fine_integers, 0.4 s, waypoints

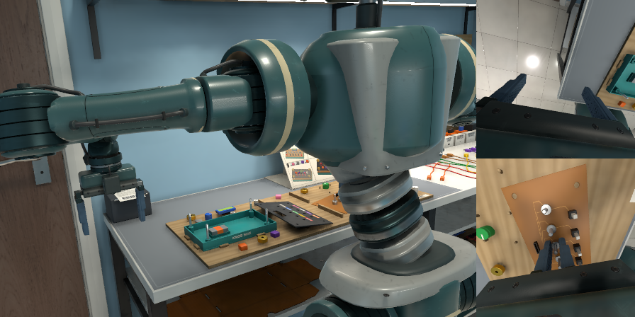R 393 -304 26, 0 0 -100, -97 -25 0, 15. L 360 407 123, 0 -1 -100, 0 -100 1, 110. Base. Camera -488 539 448, 86 -45 -24, -48 -88 -6
39277,-30420,2564,24819,-19249,-14,1500,36047,40678,12315,31346,-3,-42,11000,0,0,0

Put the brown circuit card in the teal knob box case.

39517,-29981,5064,24817,-19344,75,0,36042,40673,12319,31420,6,-4,11000,27,-1,2
